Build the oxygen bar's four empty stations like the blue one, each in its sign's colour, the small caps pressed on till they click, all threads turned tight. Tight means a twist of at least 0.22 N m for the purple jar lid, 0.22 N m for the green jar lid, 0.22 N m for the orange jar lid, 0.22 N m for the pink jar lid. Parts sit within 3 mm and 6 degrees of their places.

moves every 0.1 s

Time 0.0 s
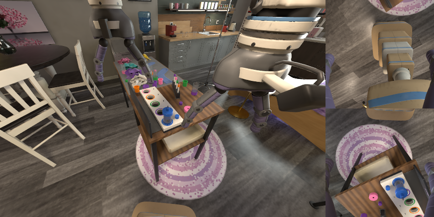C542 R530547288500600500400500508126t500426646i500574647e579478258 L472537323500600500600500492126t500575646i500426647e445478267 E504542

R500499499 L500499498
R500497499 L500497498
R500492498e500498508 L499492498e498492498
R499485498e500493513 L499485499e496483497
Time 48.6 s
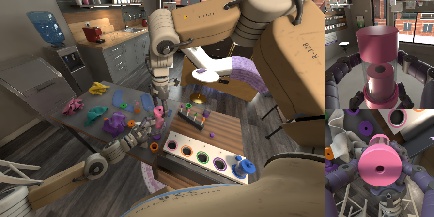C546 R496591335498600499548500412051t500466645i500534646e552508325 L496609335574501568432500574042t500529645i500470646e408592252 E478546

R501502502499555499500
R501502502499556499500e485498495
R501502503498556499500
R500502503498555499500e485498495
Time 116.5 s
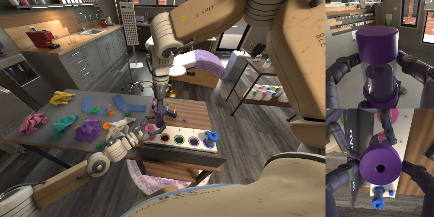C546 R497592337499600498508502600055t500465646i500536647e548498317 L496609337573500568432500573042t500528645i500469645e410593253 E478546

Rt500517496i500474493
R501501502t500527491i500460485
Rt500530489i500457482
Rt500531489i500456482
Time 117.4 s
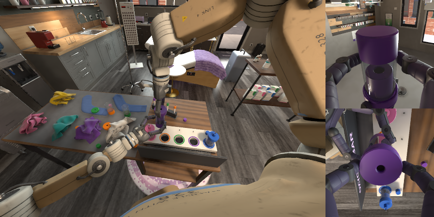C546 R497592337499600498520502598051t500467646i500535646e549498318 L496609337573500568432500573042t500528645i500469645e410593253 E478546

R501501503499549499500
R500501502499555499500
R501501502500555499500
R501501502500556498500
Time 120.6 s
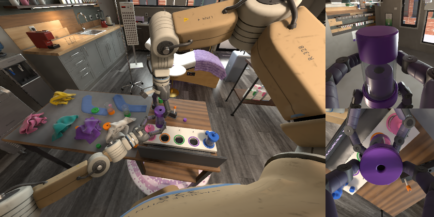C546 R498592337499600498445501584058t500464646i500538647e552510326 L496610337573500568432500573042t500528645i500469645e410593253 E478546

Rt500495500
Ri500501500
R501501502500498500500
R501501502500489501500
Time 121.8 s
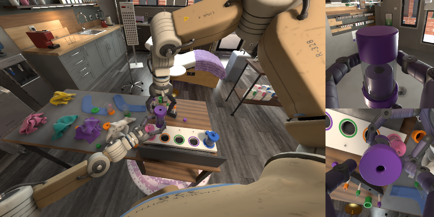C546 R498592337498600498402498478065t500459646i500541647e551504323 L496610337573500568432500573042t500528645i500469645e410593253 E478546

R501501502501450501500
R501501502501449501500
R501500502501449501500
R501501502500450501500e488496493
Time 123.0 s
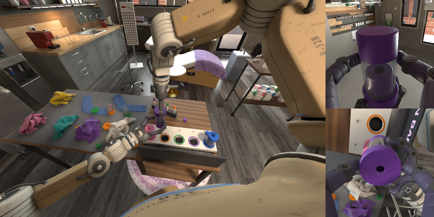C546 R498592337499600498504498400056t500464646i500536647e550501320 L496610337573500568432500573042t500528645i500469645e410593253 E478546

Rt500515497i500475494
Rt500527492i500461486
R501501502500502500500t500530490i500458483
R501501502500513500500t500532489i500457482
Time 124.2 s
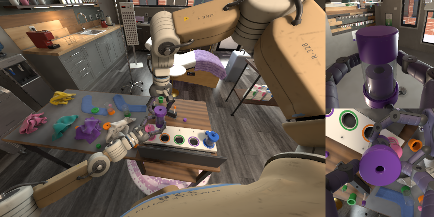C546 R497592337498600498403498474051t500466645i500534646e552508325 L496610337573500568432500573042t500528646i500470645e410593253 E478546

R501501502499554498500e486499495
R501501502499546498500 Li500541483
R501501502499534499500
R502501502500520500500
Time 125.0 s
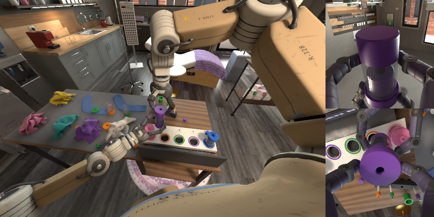C546 R497592337498600498410499544051t500466645i500534646e552510326 L497609337574500567433500574041t500528646i500471644e410593253 E478546

hold
Lt500477492i500530490
Lt500492498i500511498
Lt500501500i500499500
Lt500503500i500497500
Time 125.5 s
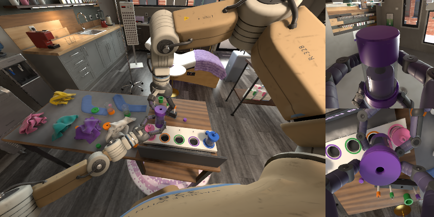C546 R497592337498600498410499544051t500467645i500534646e552510326 L497609337574500567433500574043t500529646i500470645e410593253 E478546

Lt500505499i500496500
Lt500512499i500490501
Lt500510500i500489502
Lt500506500i500494501
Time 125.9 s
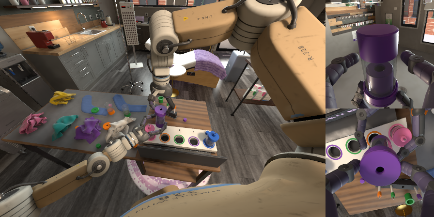C546 R498592337499600497411500545051t500467645i500534646e552510326 L496609337573500568432500573062t500540646i500461646e410593253 E478546

Li500499501
hold
L499502501t500502500i500498500
L492502494i500498500
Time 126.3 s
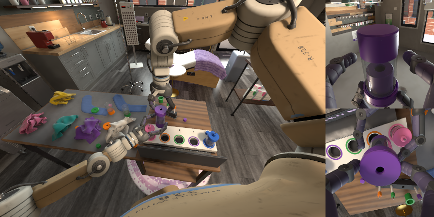C546 R497592337499600497411500545051t500467645i500534646e552510326 L496609337573500568432500573065t500541646i500459647e410593253 E478546

L483502484
L470502472
R502502501 L461502464
R511507501501502500500 L459502462
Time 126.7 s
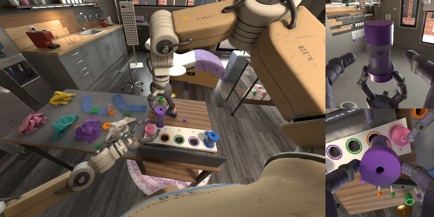C546 R497592337499600497411500545051t500467645i500534646e552510326 L487610328573500568432500573069t500543646i500458647e398593243 E478546

R522514501501504500500e508500502 L460502462500500500500
R536523501501506499500 L470501471
R548531500501508499500 L480501481
R553535500501509499500 L491502492
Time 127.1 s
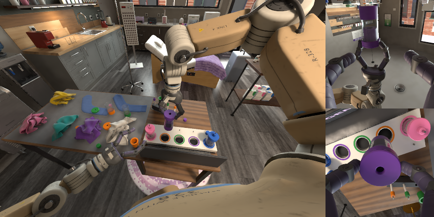C545 R511601337499600500415500552051t500467645i500534646e565514330 L471610313573501569431500573069t500543646i500458647e386589230 E478546

R556536500501510499500
R556536500501510498500
R554536499501510498500e528515500
R552535499501510498500
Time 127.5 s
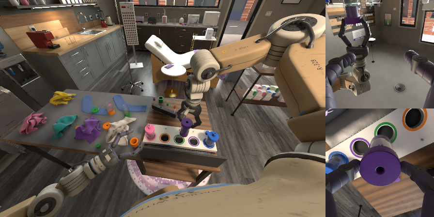C546 R531614336501600501422500562051t500467645i500534646e583523331 L470610312573500568432500573069t500543646i500458647e385589228 E478546

R547531499501509498500 L500501502
R538525500501507498500
R525517501500504499500
R513509501500502500500
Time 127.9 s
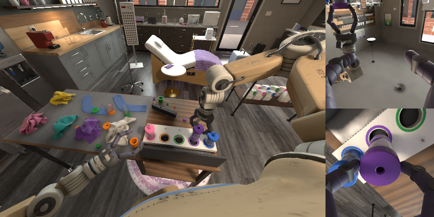C546 R550626335503600503430501571051t500467645i500534646e595530329 L470610312573500568432500573069t500543646i500458647e385589228 E478546

R504504502
hold
hold
hold
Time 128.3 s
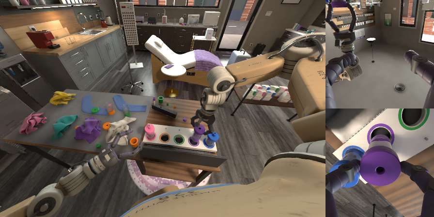C545 R551626334503600503430500572051t500467645i500534646e596530328 L470610312573500568432500573069t500543646i500458647e385589229 E478546

hold
hold
L501501502
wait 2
R497509500499500500500 L501501502
R495517498498500501500
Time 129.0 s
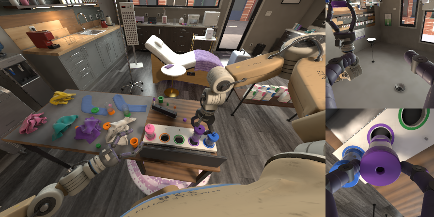C545 R551627334503600503430500572051t500467645i500534646e595531329 L470610312573500568432500573069t500543646i500458647e385589229 E478546

R496520499498500501500e486514507
R498518501
R500519502
R500518502
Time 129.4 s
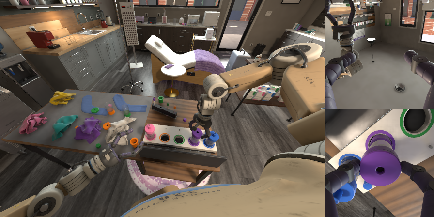C546 R549634333503600501430501572051t500467645i500534646e594537330 L470610312573500568432500573069t500543646i500458647e385589229 E478546

R501511502
R501505502
hold
hold
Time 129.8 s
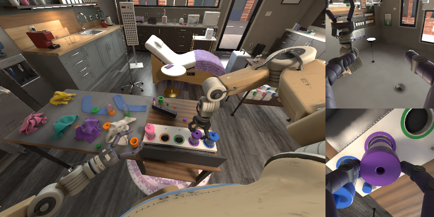C545 R549637333503600501430501572051t500467645i500534646e594538330 L470610312573500568432500573069t500543646i500458647e385589229 E478546

R501503502t500523494i500465489 L501501502
Rt500508499i500488498
Rt500499500i500501500
Rt500497500i500503500
Rt500495500i500504500
Rt500493500i500507500
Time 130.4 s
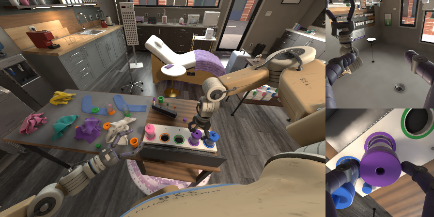C545 R549637333503600501430501572058t500463645i500537646e593539330 L470610312573500568432500573069t500543646i500458647e385589229 E478546

Rt500493500i500506500
Rt500496500i500503500
R501500502
R501489502
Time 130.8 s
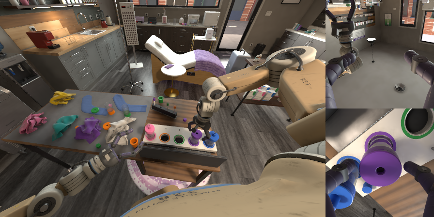C545 R549637333503600501430501572069t500457646i500542647e594538330 L470610312573500568432500573069t500543646i500458647e385589229 E478546

R500478504499497500500
R499475511500484499500
R499479518501469498500t500506500i500494500
R498489524501459496500t500512500i500488500
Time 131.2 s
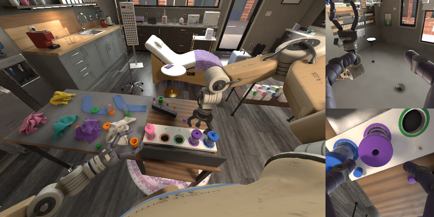C545 R549627338504600503413502549064t500460646i500540647e594533330 L470610312573500568432500573069t500543646i500458647e385589229 E478546

R498499526501456496500t500512500i500488500e475489507
R498507526500454495500i500492500e473491508
R498510525500455495500t500507499i500489498e476496507
R497512525500455495500t500503500i500496500e478506507
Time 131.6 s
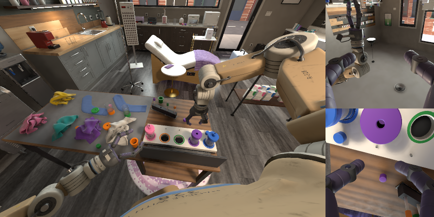C545 R548629347507600507401508493042t500470645i500529646e588531331 L470610312573500568432500573069t500543646i500458647e385589229 E478546

R498513524500456495500t500508498i500488497
R498514525500455494500t500517495i500476492e479508506
R497515525500454493500t500502500i500496499e477508506
R497515525499454492500t500495503i500508503e480509505
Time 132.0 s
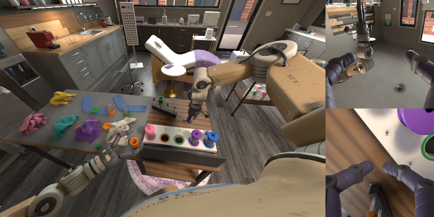C546 R547634356510599512425515435012t500483642i500511642e582536333 L470610312573500568432500573069t500543646i500458647e385589228 E478546

R498515525499455492500t500490504i500515505e480509504
R498516524498456492500e480511504 Le493497493
R498516525498455491500e479512504
R497515526498455490500e476511503
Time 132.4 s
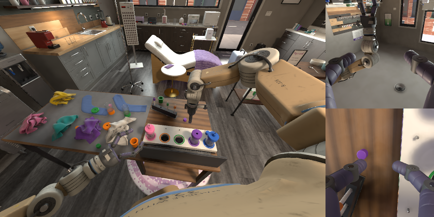C546 R546639366513598516481519404036t500473646i500526646e576541335 L470609312573500568432500573069t500543646i500458647e385588229 E478546

R498516525497456490500e477510501
R498515524497457489500e477512501
R498516525497456489500e477512500
R497516524496457489500e476513499
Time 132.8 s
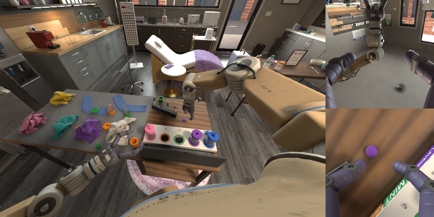C546 R545646377516596522551510415036t500473646i500526646e569548335 L470610312573500568432500573069t500543646i500458647e385588229 E478546

R498515522496461489500e477512498
R498512518498470491500e482510498
R499508513499480494500
R500505507499490497500
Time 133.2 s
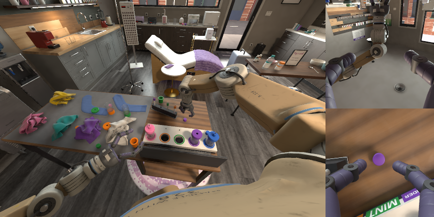C546 R544649383518595525580500441036t500473646i500526646e562553334 L470610311573500568432500573069t500543646i500458647e385588229 E478546

R500503504
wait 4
R500503503
hold
R500503502
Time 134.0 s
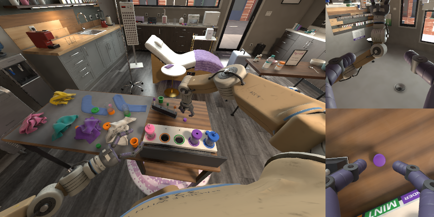C546 R544649383518595525581500441036t500473646i500526646e561553334 L470610312573500568432500573069t500543646i500458647e385588229 E478546

hold
hold
hold
R500512502
R500523503
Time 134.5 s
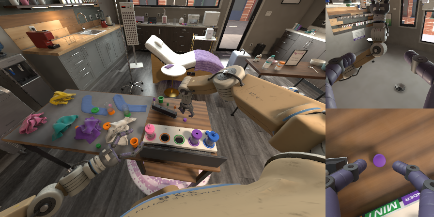C546 R544652383518595525581500441036t500473646i500526646e561554334 L470610312573500568432500573069t500543646i500458647e385588229 E478546

R500532502
R500534503
R499531503
R499525503t500506500i500495500
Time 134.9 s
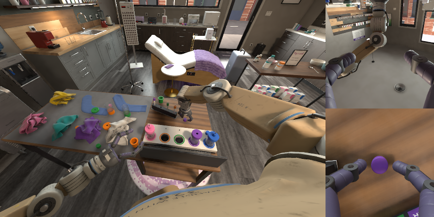C546 R544663383518595525581500441036t500473646i500526646e555565330 L470610311573500568432500573069t500543646i500458647e385588229 E478546

R499516503
Rt500506500
Rt500506500i500495500
Rt500506500i500495500
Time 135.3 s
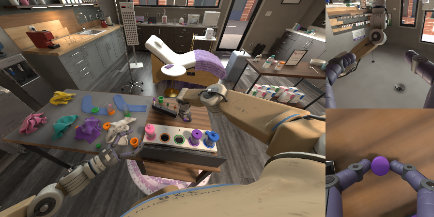C546 R544665383518595525581500441024t500481647i500521647e553568329 L470610312573500568432500573069t500543646i500458647e385588229 E478546

Rt500503500i500499500
Rt500506497i500492497
Rt500511495i500483493
Rt500515493i500476490
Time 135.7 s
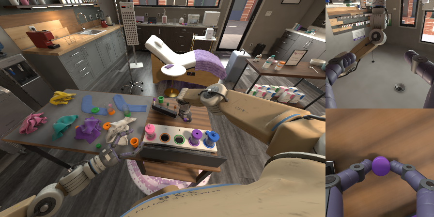C546 R544666383518595525581500441021t500483646i500520646e553568329 L470610312573500568432500573069t500543646i500458647e385588229 E478546

hold
hold
R500493501499505501500
R500484498498511503500
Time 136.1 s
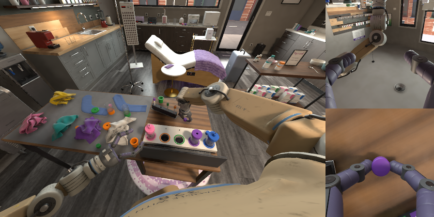C546 R544663382519595524578500437020t500483645i500520646e553567329 L470610312573500568432500573069t500543646i500458647e385588229 E478546

R500479493498523505500
R501482487497534506500
R501485485496541505500
R500487484495543504500
